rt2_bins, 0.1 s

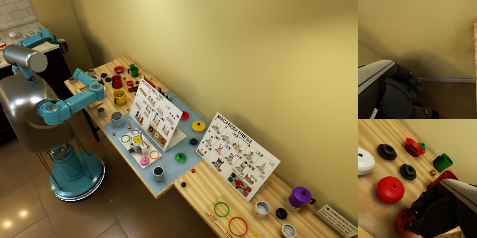R 478 123 25, 0 0 -100, 100 -2 0, 6, tips 15 36 125, 24 57 126, 6 57 126. L 423 474 217, 0 0 -100, -71 -71 -1, 28, tips 15 -25 125, 24 -69 126, 6 -68 126. Base. Camera 48 -1340 1199, 44 50 -75, 75 -66 0

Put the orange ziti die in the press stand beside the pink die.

0 128 128 134 128 128 128 255 128 128 128 128 128 128 128 128 128 128 128 128 128 128 128 179 128 128 128 128 128 128 128 128 128 128 128 128
